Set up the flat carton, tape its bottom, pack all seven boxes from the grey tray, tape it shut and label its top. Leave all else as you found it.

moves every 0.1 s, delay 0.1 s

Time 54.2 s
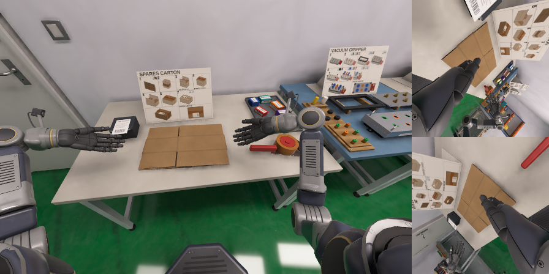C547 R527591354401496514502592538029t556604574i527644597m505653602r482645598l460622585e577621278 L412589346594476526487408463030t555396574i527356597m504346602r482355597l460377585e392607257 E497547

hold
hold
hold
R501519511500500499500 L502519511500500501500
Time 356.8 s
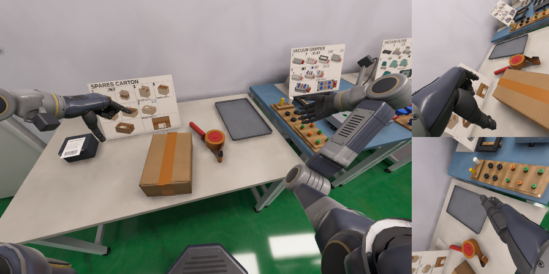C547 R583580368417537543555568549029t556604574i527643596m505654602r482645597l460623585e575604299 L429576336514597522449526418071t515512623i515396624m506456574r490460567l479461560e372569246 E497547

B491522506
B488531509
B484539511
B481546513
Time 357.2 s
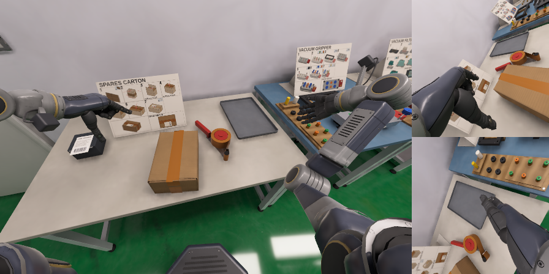C547 R583580367417536542555568549029t556604574i527643596m505654602r482645597l460623585e574604299 L429575336513597522449525418071t515512623i515396624m506456574r490460567l479461560e371570245 E497547

B479552514
B478557515
B476560517
B474562518
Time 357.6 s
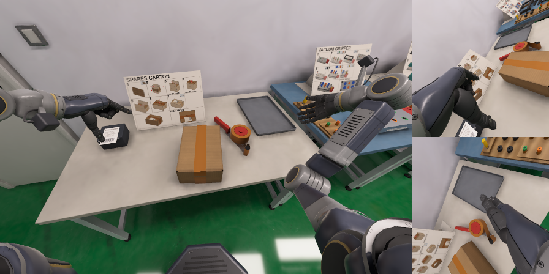C547 R583580367417536542555568549029t556604574i527643596m505654602r482645597l460623585e575604299 L429575336514597522449526418071t515512623i515396624m506456574r490460567l479461560e372569246 E497547

B474563518
B475562517
B475560516
B476557516
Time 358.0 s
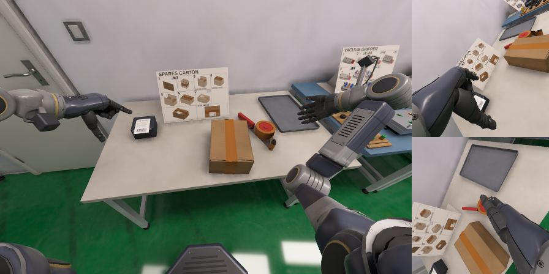C547 R583580368417537543555567549029t556604574i527643596m505654602r482645597l460623585e576604299 L429575336514597522449526418071t515512623i515396624m506456574r490460567l479461560e372569246 E497547

B479553515
B481547513
B484540511
B487533509
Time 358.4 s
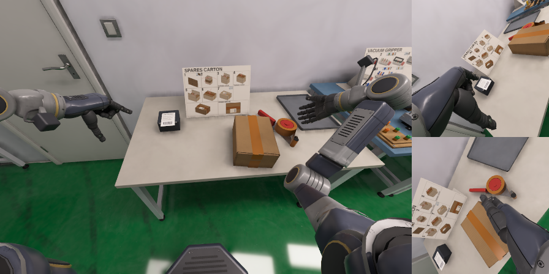C547 R583580368417537543555567549029t556604574i527643596m505654602r482645597l460623585e576604300 L429576336514597522449526418071t515512623i515396624m506456574r490460567l479461560e373570246 E497547

B491524507
B494515504
hold
hold
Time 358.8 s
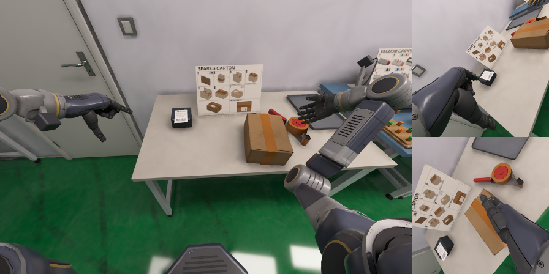C547 R584580368417537543555567549029t556604574i527643596m505654602r482645597l460623585e577604300 L430576336514597522449526418071t515512623i515396624m506456574r490460567l479461560e373569247 E497547

hold
hold
hold
hold
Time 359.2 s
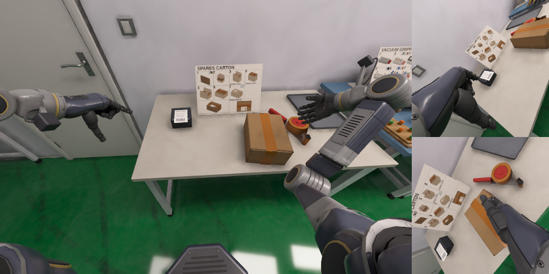C547 R583580368417536543555568549029t556604574i527643596m505654602r482645597l460623585e575604299 L429575336514597522449526418071t515512623i515396624m506456574r490460567l479461560e372569246 E497547

hold
hold
L501499499
hold
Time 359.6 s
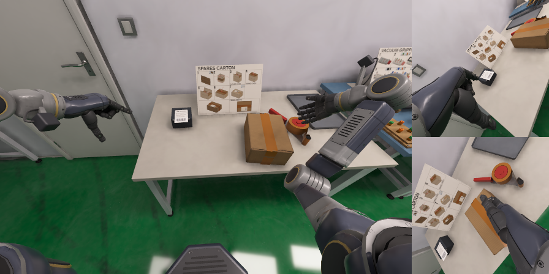C547 R583580368417537543555567549029t556604574i527643596m505654602r482645597l460623585e575604299 L429576336514597522449526418071t515512623i515396624m506456574r490460567l479461560e372570246 E497547

hold
hold
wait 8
L504504503503505505500t500487502i500507501
L507508508505510511500t500482502i500512501
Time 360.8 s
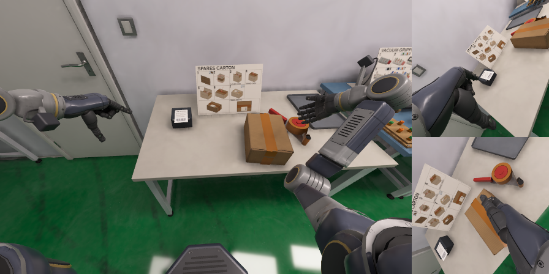C547 R583580368417537543555568549029t556604574i527643596m505654602r482645597l460623585e575604299 L429576336513597522448526419070t515512623i515396624m506456574r490460567l479461560e372569246 E497547

L508509510505511513500i500511500
L508509510506511513500t500489500i500506499
L508509509506512513500t500489499i500508499
L508509508506512513500t500488500i500512500
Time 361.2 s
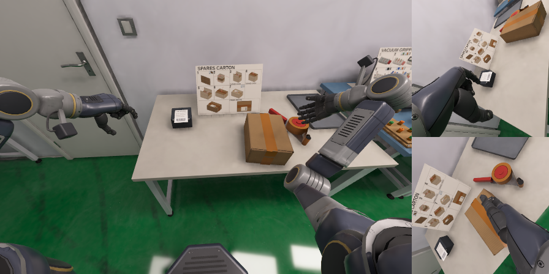C547 R583580368417537543555568549029t556604574i527643596m505654602r482645597l460623585e575604299 L432580341499596529430520431045t515493625i515410625m506456574r490460567l479461560e373569252 E497547

L507509508506511513500t500488500i500512500e503495514
L507509509506512513500t500490500i500512500e502495512
L507509509506512513500t500492500i500512500
L507509508505512512500t500492500i500511500
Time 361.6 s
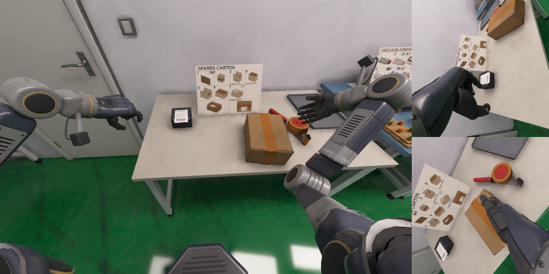C547 R583580368417537543555568549029t556604574i527643596m505654602r482645597l460623585e575604299 L435584346486591539416510446023t515479624i515425626m506457574r490460567l479461560e374568257 E497547

L507508508505512512500t500494499i500508499m500500499r500500499l500500499
L507509508506512512500t500499500i500503500m500500501l500501500
L507509508506512513500t500496499i500505499m500500501l500501500
L506509508505512513500t501486496i502515496m500500498r500500498l500500498
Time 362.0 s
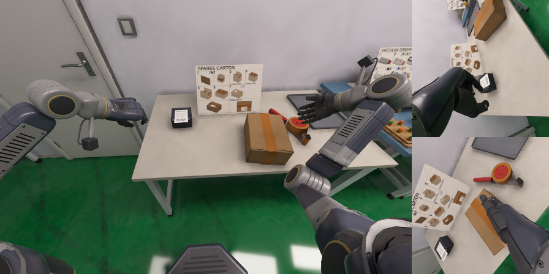C547 R583580368417537543555568549029t556604574i527643596m505654602r482645597l460623585e575604299 L437588350478584549407497463013t515473624i516434625m506457574r490460566l479461559e375567262 E497547

L506509508505512512500t500498499i500503499m500499500r500500501l500499500
L507509508505512512500t500493498i500507498m500500498r500500499l500499499e502496509
L506509508505512512500t499507502i498491502m500500501r500500501l501500501
L506509507505512512500i499493502m500500501
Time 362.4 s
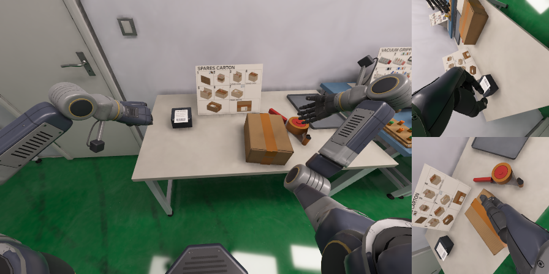C547 R583580368417537543555568549029t556604574i527643596m505654602r482645597l460623585e575604299 L440592355473575560404481480000t516465622i516443623m506456573r490460565l478461559e377566267 E497547

L505509507505512512500
L505509507505513512500t500503501
L505508508505513512500
L505508508505512512500
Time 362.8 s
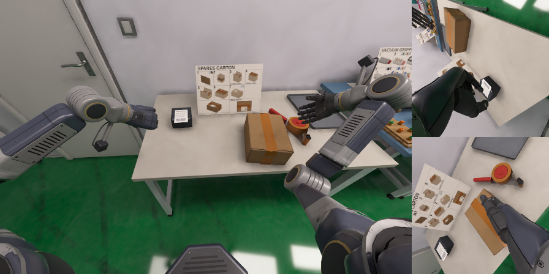C547 R583580368417537543555568549029t556604574i527643596m505654602r482645597l460623585e575604299 L442596359472565570407465496011t515471624i515435625m506456574r490460566l479461559e378565271 E497547

L505508508505512512500
L505509507505513512500e504497508
L505509507505513512500e504495508
L504509507505513512500
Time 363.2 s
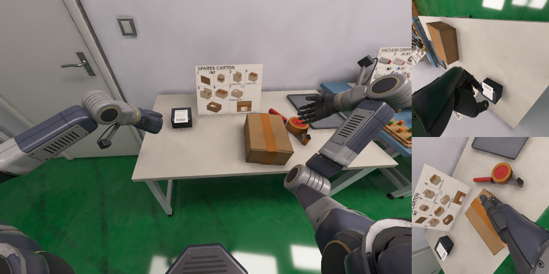C547 R583580367417537543555568549029t556604574i527643596m505654602r482645597l460623585e575604299 L444600363475555580415448510011t515472624i515435625m506456574r490460566l479461559e380565275 E497547

L505508507505513512500
L504508508505513512500
L504509508504513512500
L504508507504513512500
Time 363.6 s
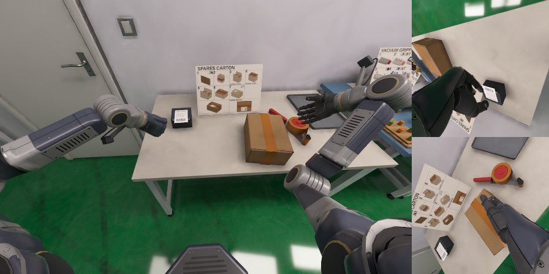C547 R583580367417537543555568549029t556604574i527643596m505654602r482645597l460623585e575604299 L447603367483545588430432521011t515472624i515435625m506456574r490460566l479461559e382564278 E497547

L504508507505513512500
L504508508505513511500
L504508508504512511500
L504508508504513512500
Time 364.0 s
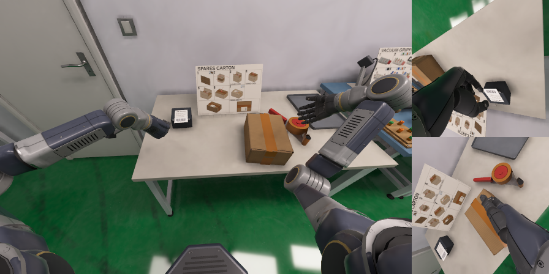C547 R583580367417537543555568549029t556604574i527643596m505654602r482645597l460623585e575604299 L449607372494536593448420528011t515472624i515435625m506456574r490460566l479461559e384564281 E497547

L504508507504513512500e505494508
L503507507504513512500
L503507508504513511500
L503507508504513511500
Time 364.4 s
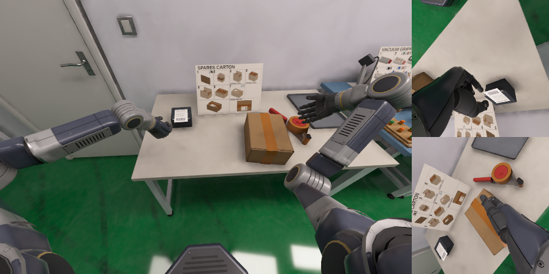C547 R583579367417537543555568549029t556604574i527643596m505654602r482645597l460623585e575604299 L451609375506531595469410531011t515472624i515435625m506456574r490460566l479461559e386561284 E497547

L503508508504513512500
L503507507504513511500
L502503504503508506500
L501501500
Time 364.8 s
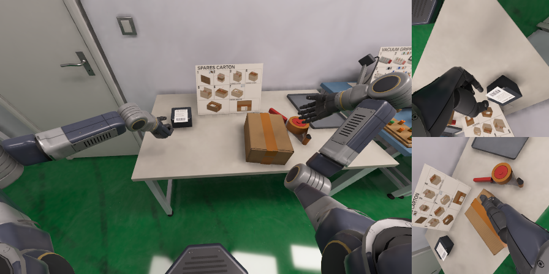C547 R583579367417537543555568549029t556604574i527643596m505654602r482645597l460623585e575604299 L453612379520527594490405529011t515472624i515435625m506456574r490460566l479461559e388560287 E497547

hold
L500499498500500500500
L500500499500501501500
L501503503502505505500
L503507507503510509500
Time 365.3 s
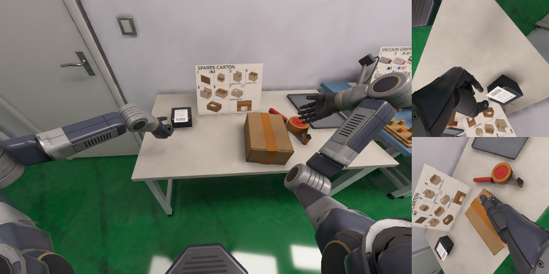C547 R583579367417537543555568549029t556604574i527643596m505654602r482645597l460623585e575604299 L453613379521527594491405529011t515472624i515435625m506456574r490460566l479461559e388560287 E497547

L504514511503511509500
L505523514503508507500e512509512
L506534517502504504500e516515515
L506539517
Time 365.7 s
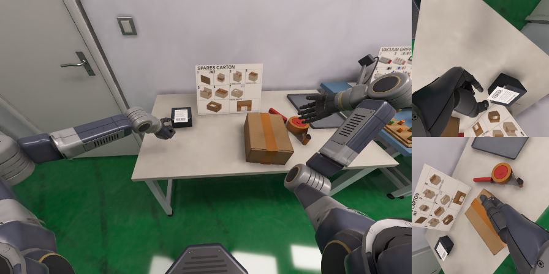C547 R583580367417537543555568549029t556604574i527643596m505654602r482645597l460623585e575604299 L455620384530526592507403525011t515472624i515435625m506456574r490460566l479461559e392563291 E497547

L504527511
hold
hold
hold
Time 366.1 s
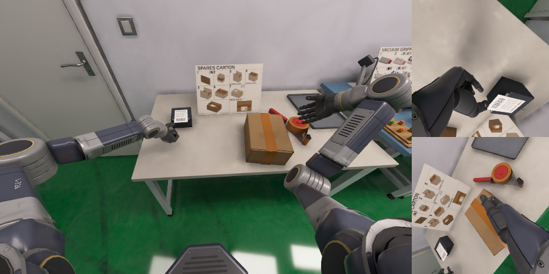C547 R583580367417537542555568549029t556604574i527643596m505654602r482645597l460623585e575604299 L457631389531526592508403524011t515472624i515435625m506456574r490460566l479461559e397569295 E497547

hold
hold
L500500500
hold
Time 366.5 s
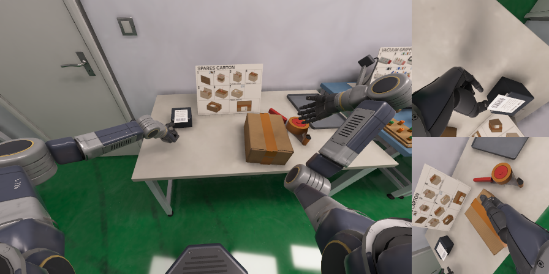C547 R583580367417536543555568549029t556604574i527643596m505654602r482645597l460623585e575604299 L457631389531526592508403524011t515472624i515435625m506456574r490460566l479461559e397569295 E497547

hold
hold
L509505517t500496500i500502500
L517511534t501489497i501510497m500500498r500500498l500500499
L516509532t500496499i500503499m500501500r501500500l500500501
